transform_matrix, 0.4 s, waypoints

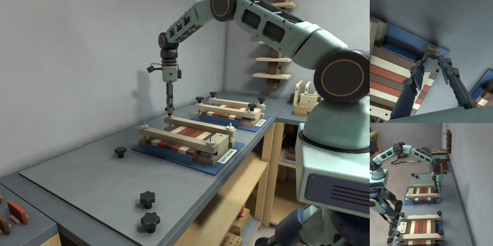R 612 -300 136, 0 0 -100, 52 -85 0, 35. Base. Camera 147 590 401, 38 -87 -32, -92 -40 0
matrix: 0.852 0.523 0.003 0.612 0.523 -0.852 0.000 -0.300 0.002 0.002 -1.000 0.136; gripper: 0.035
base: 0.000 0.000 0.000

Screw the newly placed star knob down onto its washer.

matrix: 0.947 -0.320 0.001 0.613 -0.320 -0.947 -0.002 -0.300 0.002 0.001 -1.000 0.135; gripper: 0.000
